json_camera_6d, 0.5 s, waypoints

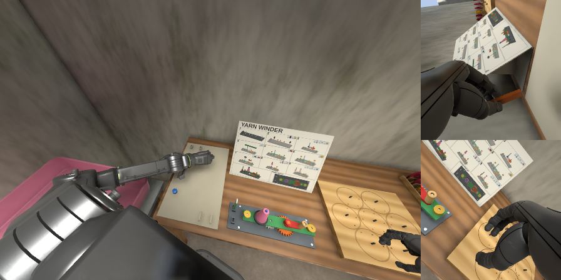R 495 306 379, 0 69 72, 7 -72 69, 33, tips 12 16 104, 20 62 105, 5 62 105, -9 34 55, -18 33 50. L -10 85 722, 27 -17 95, -96 -4 26, 2, tips 13 -31 105, 20 -46 105, 6 -46 106, -8 -35 47, -18 -35 43. Base. Camera 699, 0 -70 -72
{"right": {"position": [0.495, 0.306, 0.379], "rotation": [-0.997, -0.050, 0.050, 0.071, -0.720, 0.691], "gripper": 0.033, "thumb": [0.012, 0.016, 0.104], "index": [0.020, 0.062, 0.105], "middle": [0.005, 0.062, 0.105], "ring": [-0.009, 0.034, 0.055], "little": [-0.018, 0.033, 0.050]}, "left": {"position": [-0.010, 0.085, 0.722], "rotation": [0.009, 0.984, 0.176, -0.964, -0.038, 0.264], "gripper": 0.002, "thumb": [0.013, -0.031, 0.105], "index": [0.020, -0.046, 0.105], "middle": [0.006, -0.046, 0.106], "ring": [-0.008, -0.035, 0.047], "little": [-0.018, -0.035, 0.043]}, "base": [0.000, 0.000, 0.000]}

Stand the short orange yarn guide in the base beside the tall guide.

{"right": {"position": [0.495, 0.306, 0.380], "rotation": [-0.997, -0.051, 0.050, 0.071, -0.720, 0.691], "gripper": 0.034, "thumb": [0.012, 0.017, 0.104], "index": [0.020, 0.062, 0.105], "middle": [0.005, 0.062, 0.105], "ring": [-0.009, 0.034, 0.055], "little": [-0.018, 0.033, 0.050]}, "left": {"position": [0.060, 0.240, 0.597], "rotation": [0.154, 0.988, 0.013, -0.901, 0.135, 0.412], "gripper": 0.000, "thumb": [0.015, -0.043, 0.101], "index": [0.019, -0.040, 0.103], "middle": [0.005, -0.039, 0.103], "ring": [-0.008, -0.034, 0.048], "little": [-0.018, -0.035, 0.043]}, "base": [0.000, 0.000, 0.000]}
